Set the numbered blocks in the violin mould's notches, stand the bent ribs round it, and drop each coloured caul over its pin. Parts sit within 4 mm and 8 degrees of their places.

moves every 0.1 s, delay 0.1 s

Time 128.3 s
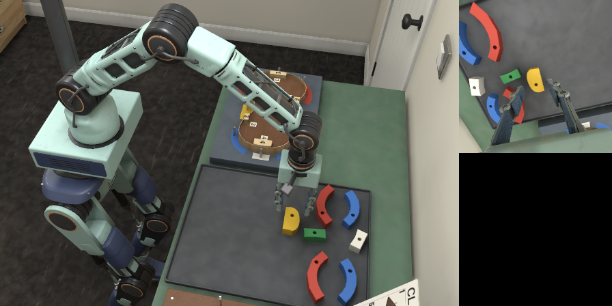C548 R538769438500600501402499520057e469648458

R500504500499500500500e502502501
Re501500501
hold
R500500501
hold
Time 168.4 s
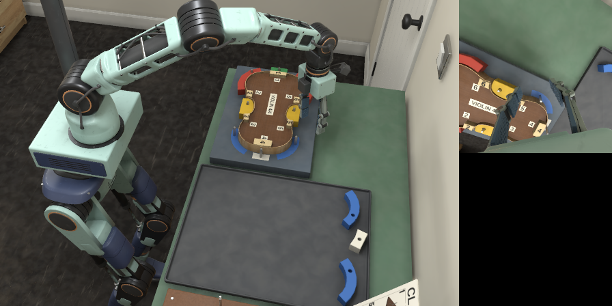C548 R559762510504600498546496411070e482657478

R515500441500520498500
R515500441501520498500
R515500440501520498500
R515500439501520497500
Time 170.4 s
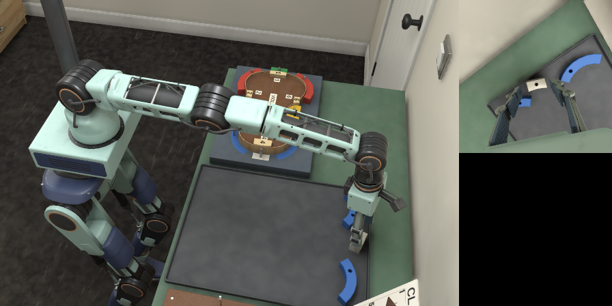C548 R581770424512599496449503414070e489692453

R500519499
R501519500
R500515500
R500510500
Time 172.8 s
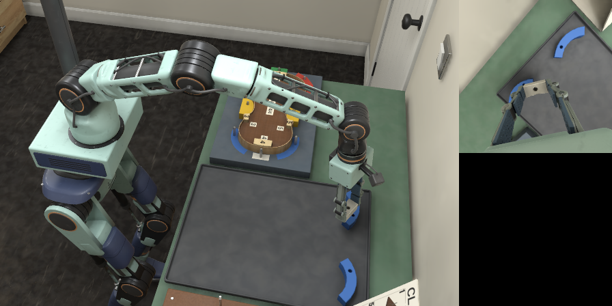C548 R568759439511599492428503431053e476657457

R458500548501524501500
R458501547501524501500
R458501547501524502500
R459500547500524502500
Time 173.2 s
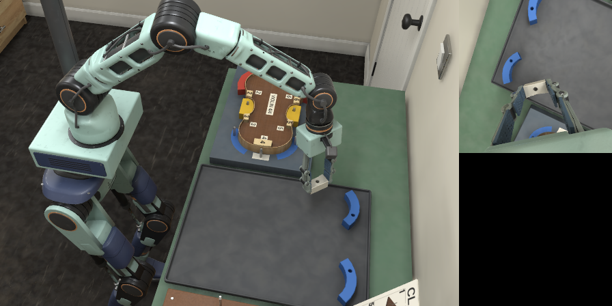C548 R552758457509599490410503456053e469645467

R460501547500524501500
R459501547501524501500
R460502546501523501500
R464504543500521501500
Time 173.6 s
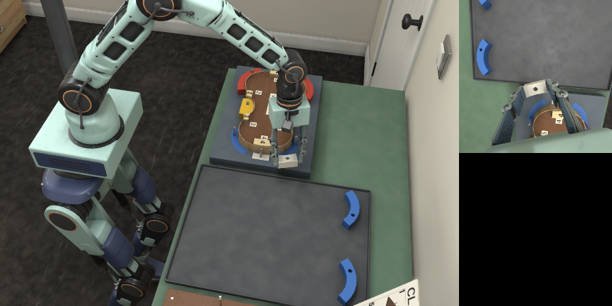C548 R534758477504599487400503491053e461635481

R472506534500517501500
R479507524501512501500
R489507512501507501500e500500502
R497506504
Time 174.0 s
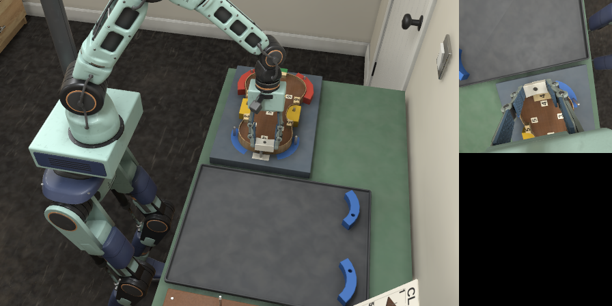C548 R521760492500599487402502517053e456631490

R500504500
hold
hold
R500500500
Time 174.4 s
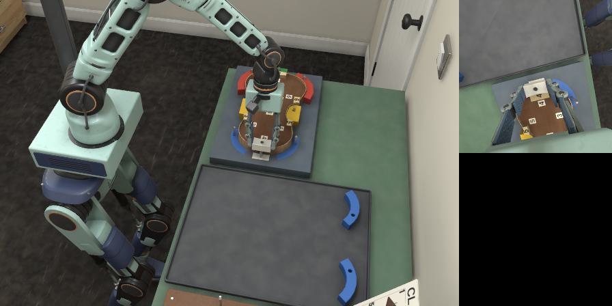C548 R520762493499599487402501520053e457632490

R500503500
R500505501
R500505501
R500504500
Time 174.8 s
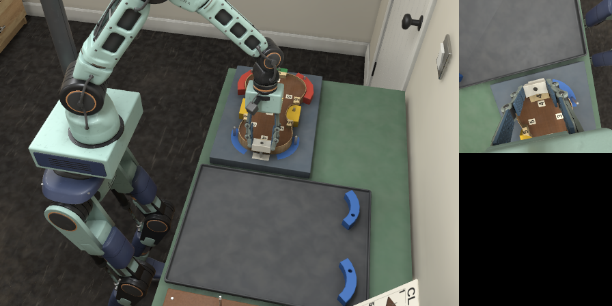C548 R520763493499599487402501519053e458632490

R500505499
R500505499
R500505500
R500505500
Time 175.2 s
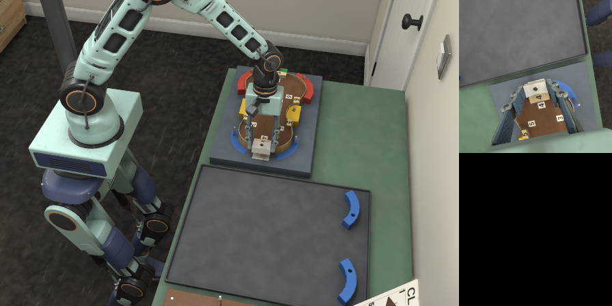C548 R520765493499599487402501519053e459633490

R500505500
R500505500
R500505500
R500505500
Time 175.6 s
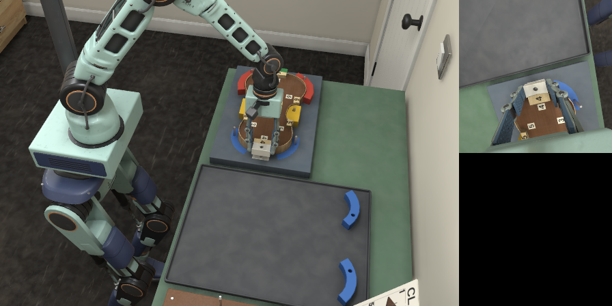C548 R520768493499599487402502519053e461634490

R500505500
R500505500
R500505500
R500504500
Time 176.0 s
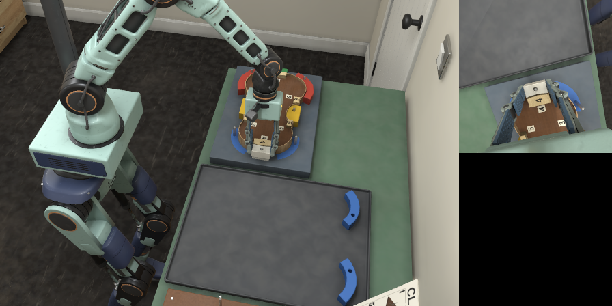C548 R520770493499599487402501520053e462635491

R500504500
R500504500
R500503500
R500502500500500500510
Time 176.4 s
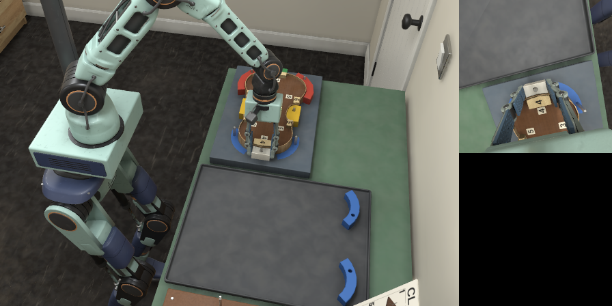C548 R520772493499599487402501519053e463636491

R500501500500500500508
hold
hold
hold
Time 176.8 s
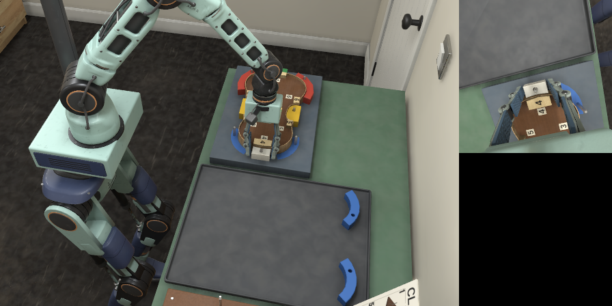C548 R520772493499599487402501519061e463636491

hold
R501497500
R500493500
R500483500
R501474497500499500480
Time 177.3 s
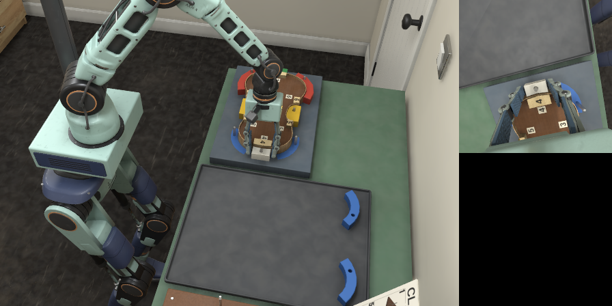C548 R520770493499599487402501519061e462635491

R511475481501497499500
R521484462501495499500
R527494449501493500500
R530498445501492500500e513512469
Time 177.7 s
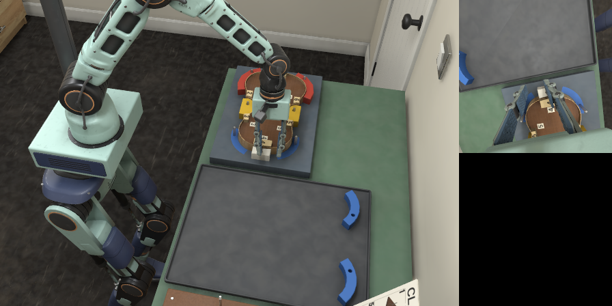C548 R526761482501599488401502514041e459633486

R531499443501492499500e514515467
R532500441501492498500e514517468
R532501442500492498500e515520469
R532500443500492499500
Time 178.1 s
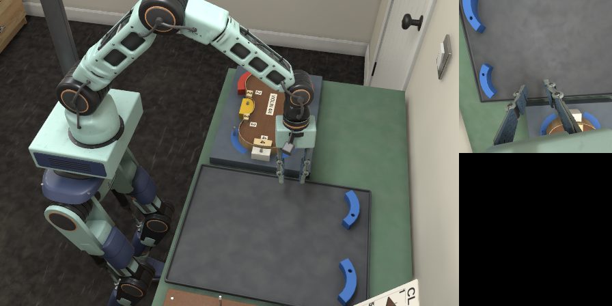C548 R542761454504600491400504500041e467642468

R531500443501491499500
R532500442501491498500
R531501443500492498500
R532501444500492498500
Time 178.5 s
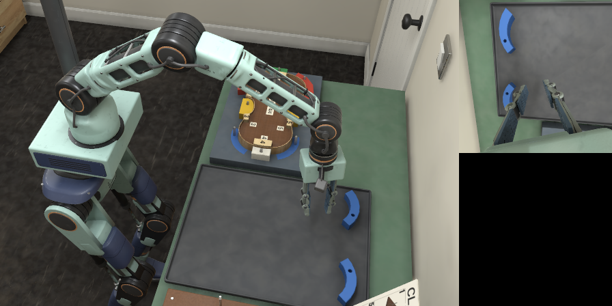C548 R556761429505600493401505487041e474656455

R530504448500493497500
R527506453500493497500
R523511460500494498500
R519518470500496498500
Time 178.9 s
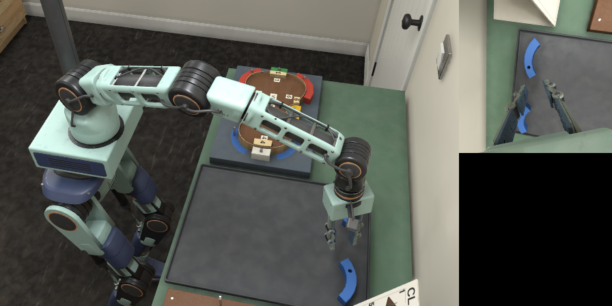C548 R568764408508600496403507477041e482679445

R512517482
R505511492499499499500
R502504498
hold
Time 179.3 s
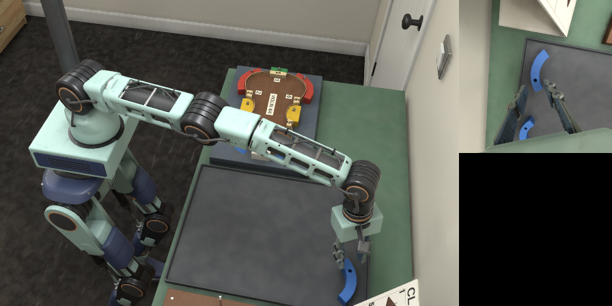C548 R570770403509600496404508475041e485691444

hold
hold
R500501500
R500506500
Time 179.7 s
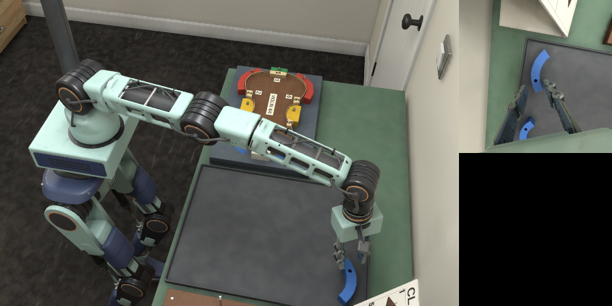C548 R570770403509599495404508474041e485691444

R501511500
R501515500
R501515500
R500513500
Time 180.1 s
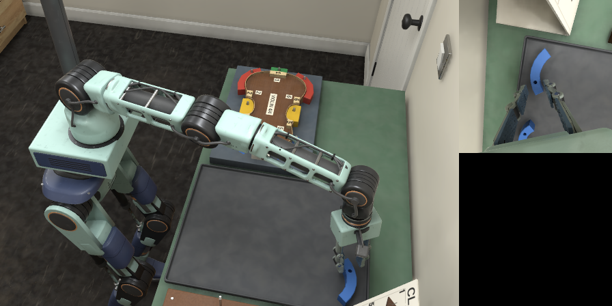C548 R571775403509599495404508475041e485694444

R500509500
hold
hold
hold
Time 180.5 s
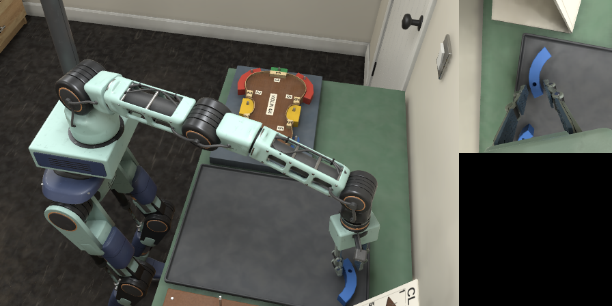C548 R571778403509599495404508475041e485695444

R500500500500500500472
hold
hold
hold
hold
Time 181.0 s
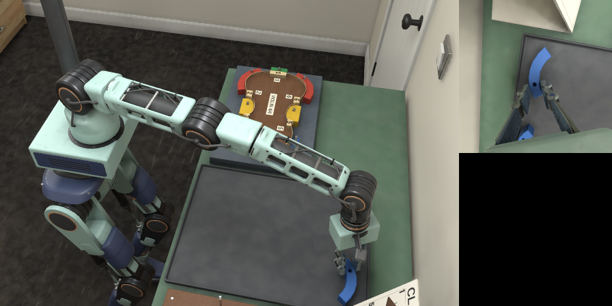C548 R571778403509599495404508475025e485695444

hold
hold
hold
R500492500
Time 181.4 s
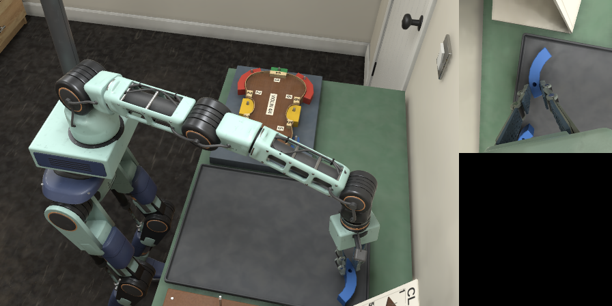C548 R571778403509599495404508475024e485695444

R500482501
R498465507500501500500
R496455517500502500500
R493460532500504500500
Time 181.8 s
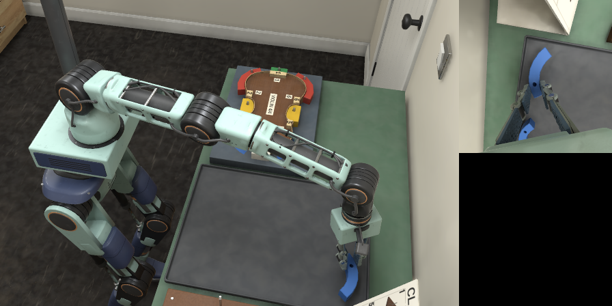C548 R571770404510599495403508475024e484689444

R490475545500506501500e486446517
R488487555500507501500e486450521
R487494560500507501500
R485498562501508501500
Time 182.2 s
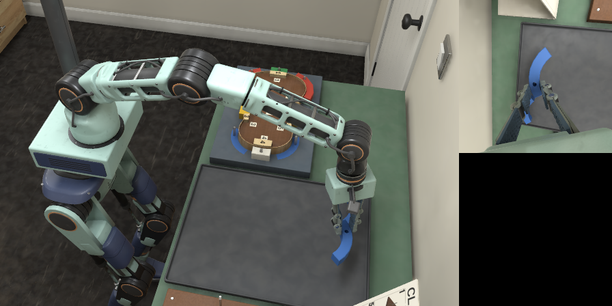C548 R567758422509599494402508483024e479665451

R485500562501508501500
R486500563501508500500
R487500562500508500500
R486500561500508501500
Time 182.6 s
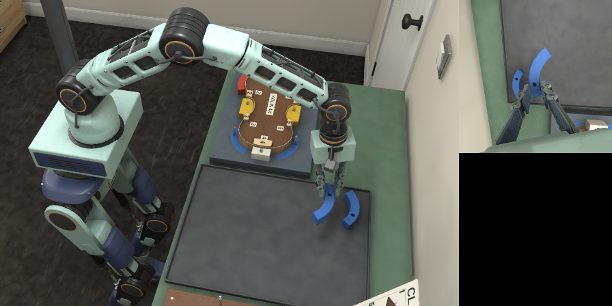C548 R560757450509599493400508495024e474651465

R486500563501508501500
R487500561500507501500e494490528
R486500563500507501500
R486500561500508500500
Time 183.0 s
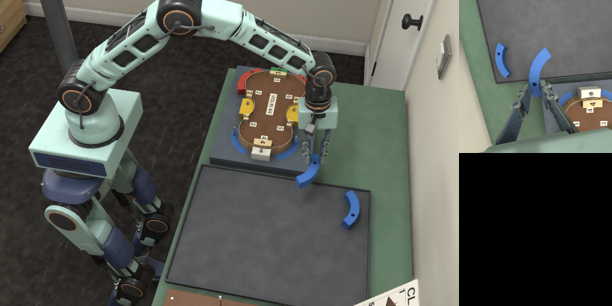C548 R554757477507599492401508507024e472644479

R487502559501508500500
R489504551501507500500
R491507540501505501500
R495508526501503501500
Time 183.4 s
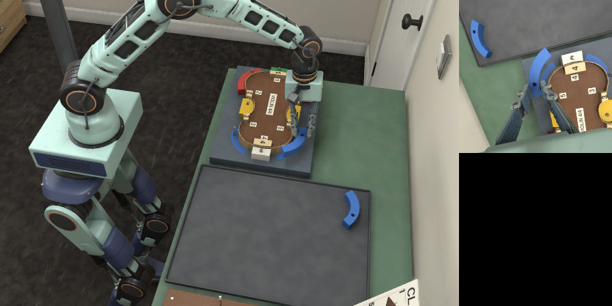C548 R548758502506599491402508518024e470642492

R498507511500501500500
R500504502
hold
hold
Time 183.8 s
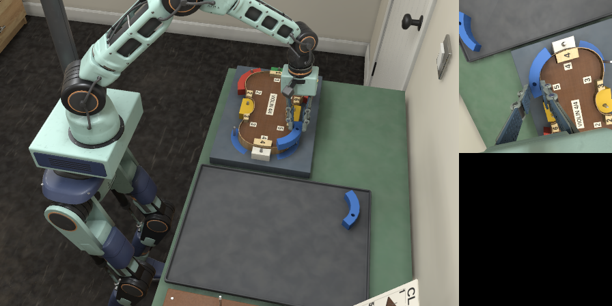C548 R547761509506599491403507521024e471643496

hold
R500501500
R500503500500499500500
R500505500
R500505500
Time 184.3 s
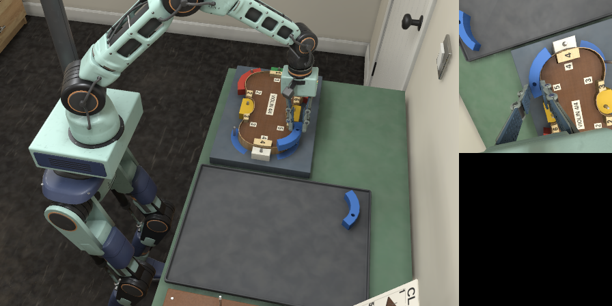C548 R547762509506599491402507520024e471644495

R500505500
R500505500
R500505500
R500505500
